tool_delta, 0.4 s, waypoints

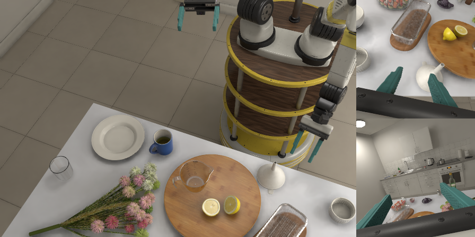R 12 898 1013, -13 7 -99, -99 6 14, 110. L 391 1279 704, -37 74 -56, -83 0 56, 60. Camera 1437, -5 82 57, 100 6 0

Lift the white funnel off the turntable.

R500500500500500500500 L505535513
